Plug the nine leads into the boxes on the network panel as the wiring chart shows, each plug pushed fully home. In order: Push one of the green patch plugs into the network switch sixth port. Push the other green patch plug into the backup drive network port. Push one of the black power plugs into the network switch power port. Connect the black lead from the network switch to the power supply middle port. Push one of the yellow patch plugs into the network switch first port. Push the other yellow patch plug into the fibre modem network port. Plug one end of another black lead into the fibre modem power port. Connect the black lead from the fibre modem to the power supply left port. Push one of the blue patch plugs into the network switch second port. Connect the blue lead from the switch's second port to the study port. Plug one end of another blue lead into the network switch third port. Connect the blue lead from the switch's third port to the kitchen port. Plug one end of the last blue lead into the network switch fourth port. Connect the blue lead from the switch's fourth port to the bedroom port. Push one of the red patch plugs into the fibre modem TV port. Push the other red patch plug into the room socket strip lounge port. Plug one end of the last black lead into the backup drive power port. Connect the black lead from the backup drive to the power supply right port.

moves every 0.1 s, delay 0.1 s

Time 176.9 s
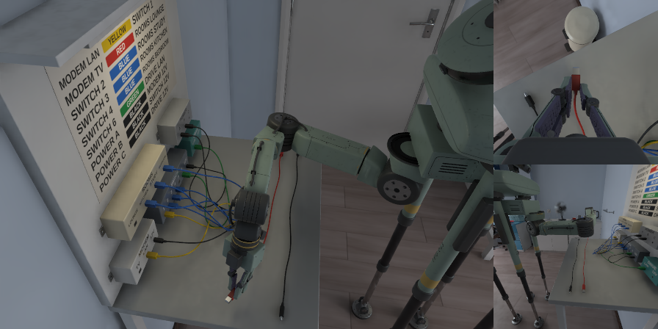C542 R492706366484597479421501561014e525660465

R475496505500518501500e498492494
R475496505500518500500
R476497504500518500500
R476497504500518501500
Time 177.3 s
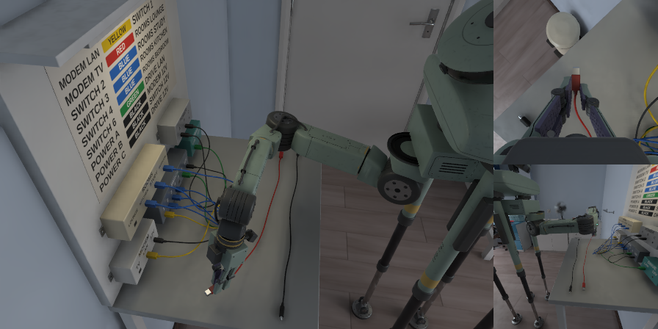C542 R481704368479597484441501581014e524657462

R475496505500518501500
R475496505500518501500e497493490
R475497505500518501500e496492487
R475496505500518501500e496493487
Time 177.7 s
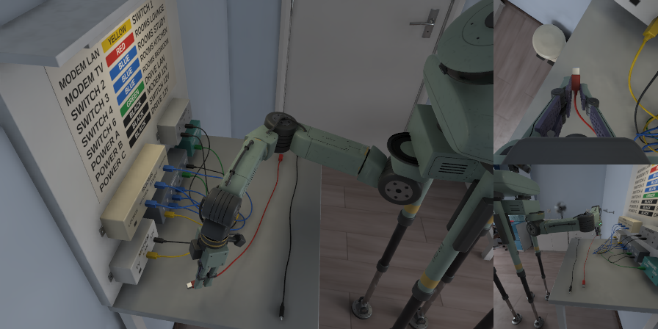C542 R470703370475596491465500594014e523655458

R476496504500518500500e496496487
R475497504500518500500e495497484
R474498504500518501500e495496483
R473499505500518501500e495496482
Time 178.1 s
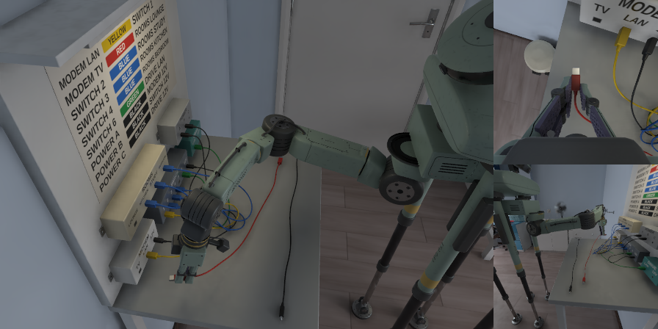C542 R459701372474596498492500600014e521653451

R472501505500516501500
R472503504500513501500
R477503503500509501500
R483502503500504501500
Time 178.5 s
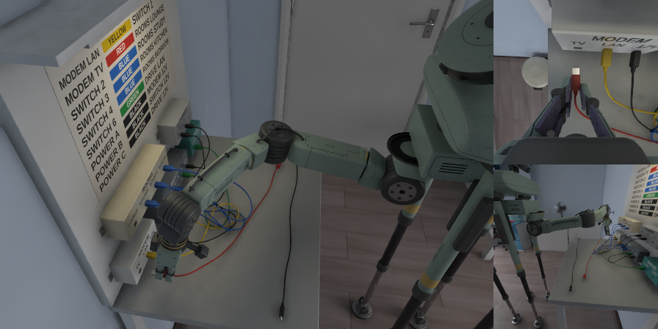C542 R447702374474596504515500599014e518653443

R490501502
R496501501500500500500
R499500500
hold
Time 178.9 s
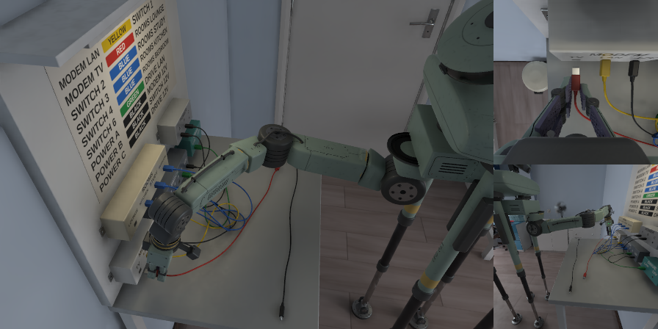C542 R443702375473596504517500599014e518654440

R500500500
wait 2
R498500500
R497500501
R496501501
R495501501
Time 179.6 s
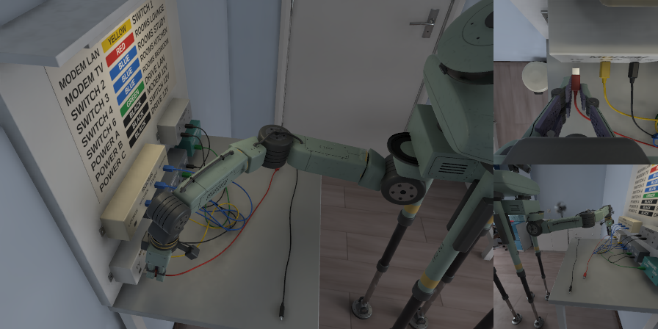C542 R442702375473596504517500599014e518654440

R494500501
R494500501
R494500500
R494500500
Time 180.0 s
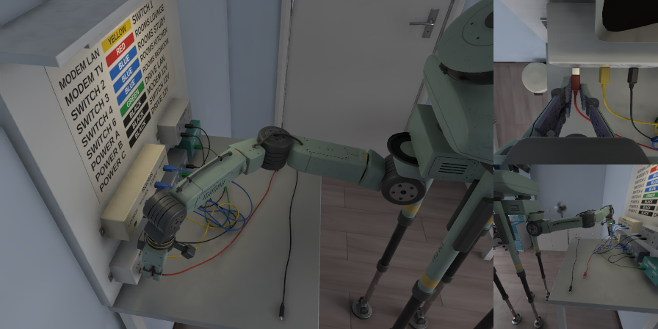C542 R440703375474596504517500599014e517654438

R494500501
R493500501
R492500501500500501500
R491500502
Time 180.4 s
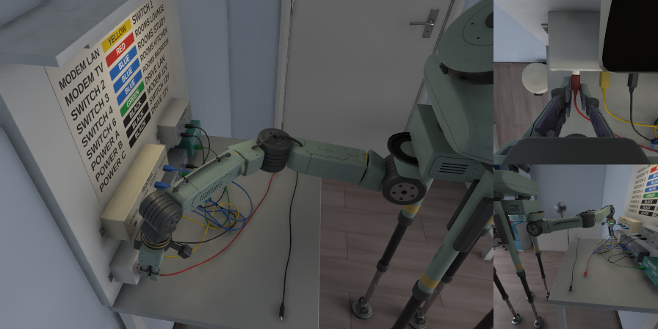C542 R438702375474597504517500599014e517655436

R490500502
R490501502
hold
hold
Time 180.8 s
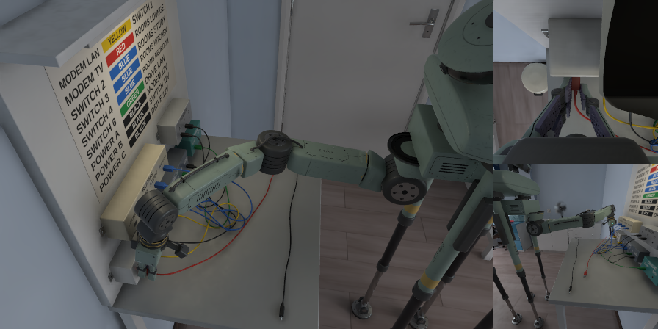C542 R437702375475597505517500599014e517655435

hold
R496500501e501495503
R499500500500500503510
R500500500
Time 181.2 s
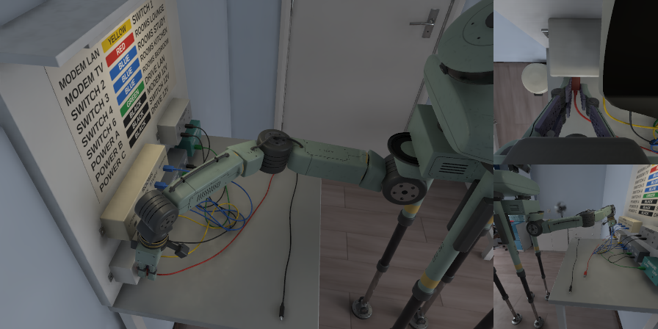C542 R437702375475597505517500599014e517654435

hold
hold
R500499500500500500500
R502496500
